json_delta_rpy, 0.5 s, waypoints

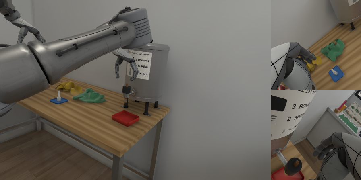R 678 -90 1047, 0 0 -100, 43 -90 0, 58, tips 13 14 134, 25 88 135, 6 88 135, -11 88 131. L 435 356 1134, 0 0 -100, -100 0 0, 104, tips 9 10 133, 25 -112 135, 6 -113 135, -11 -113 131. Camera 39 -595 1226, 79 54 -29, 58 -81 10

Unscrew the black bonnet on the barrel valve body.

{"right": {"position": {"x": 18.5, "y": 10.9, "z": -11.2}, "rotation": {"roll": 0.0, "pitch": -0.1, "yaw": -22.0}, "thumb": {"thumb_x": -0.5, "thumb_y": 0.0, "thumb_z": -0.1}, "index": {"index_x": 0.0, "index_y": 0.2, "index_z": 0.0}, "middle": {"middle_x": 0.0, "middle_y": -0.4, "middle_z": 0.3}, "ring": {"ring_x": 0.0, "ring_y": -0.2, "ring_z": 0.0}}, "left": {"position": {"x": 0.2, "y": 0.0, "z": -0.2}, "rotation": {"roll": 0.0, "pitch": -0.1, "yaw": 0.0}}}
